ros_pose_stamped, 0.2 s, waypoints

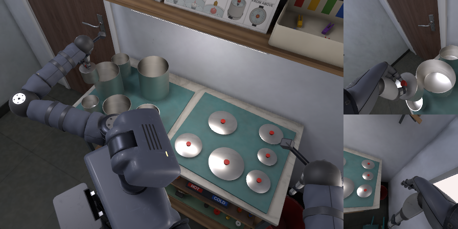R 486 -235 436, 0 0 -100, 100 0 0, 96, tips 15 -12 123, 21 106 124, 4 106 125, -13 107 122, -28 104 102. L 103 707 325, 6 4 -100, 33 -94 -2, 4, tips 17 -34 124, 15 -61 125, 7 -45 63, -10 -43 56, -22 -42 51. Base. Camera 8 -252 1113, 31 51 -80, 86 -51 1
right_pose: {position: {x: 0.4861, y: -0.2350, z: 0.4363}, orientation: {x: -0.707, y: -0.707, z: 0.000, w: 0.000}}
right_gripper: {position: 0.0960}
right_thumb: {thumb_x: 0.0149, thumb_y: -0.0120, thumb_z: 0.1231}
right_index: {index_x: 0.0211, index_y: 0.1056, index_z: 0.1242}
right_middle: {middle_x: 0.0039, middle_y: 0.1063, middle_z: 0.1253}
right_ring: {ring_x: -0.0125, ring_y: 0.1067, ring_z: 0.1216}
right_little: {little_x: -0.0282, little_y: 0.1044, little_z: 0.1022}
left_pose: {position: {x: 0.1033, y: 0.7070, z: 0.3245}, orientation: {x: -0.985, y: -0.168, z: -0.031, w: 0.014}}
left_gripper: {position: 0.0040}
left_thumb: {thumb_x: 0.0171, thumb_y: -0.0344, thumb_z: 0.1238}
left_index: {index_x: 0.0154, index_y: -0.0615, index_z: 0.1252}
left_middle: {middle_x: 0.0067, middle_y: -0.0455, middle_z: 0.0628}
left_ring: {ring_x: -0.0105, ring_y: -0.0427, ring_z: 0.0560}
left_little: {little_x: -0.0219, little_y: -0.0416, little_z: 0.0510}
base: {forward: 0.0000, left: 0.0000, turn_left: 0.000}

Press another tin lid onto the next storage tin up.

right_pose: {position: {x: 0.4868, y: -0.2353, z: 0.4362}, orientation: {x: -0.707, y: -0.707, z: 0.000, w: 0.000}}
left_pose: {position: {x: 0.0622, y: 0.6965, z: 0.2445}, orientation: {x: -0.951, y: -0.307, z: -0.025, w: 0.017}}
left_gripper: {position: 0.0000}
left_thumb: {thumb_x: 0.0186, thumb_y: -0.0544, thumb_z: 0.1168}
left_index: {index_x: 0.0188, index_y: -0.0402, index_z: 0.1171}
left_middle: {middle_x: 0.0066, middle_y: -0.0455, middle_z: 0.0630}
left_ring: {ring_x: -0.0107, ring_y: -0.0430, ring_z: 0.0556}
left_little: {little_x: -0.0215, little_y: -0.0416, little_z: 0.0510}
